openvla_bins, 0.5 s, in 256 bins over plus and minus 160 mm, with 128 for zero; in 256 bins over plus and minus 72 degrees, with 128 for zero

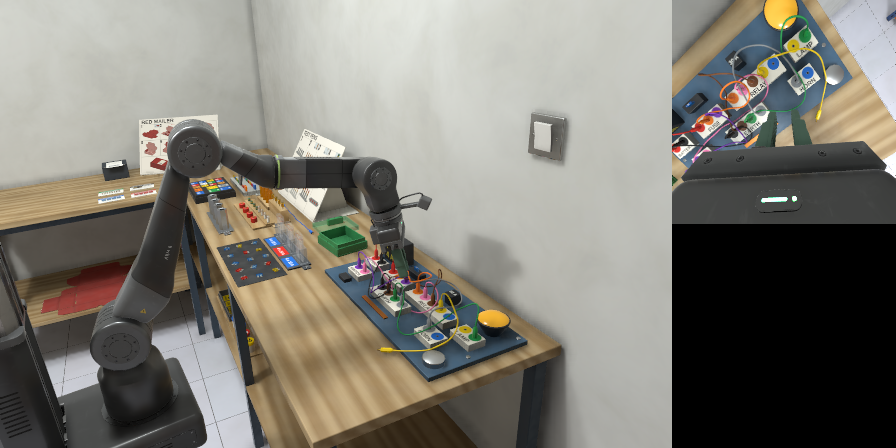R 150 100 1096, 31 89 33, -17 39 -91, 20. Base. Camera 1483, -6 -92 -38

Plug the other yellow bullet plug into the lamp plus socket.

119 163 86 148 143 181 47 128 128 128
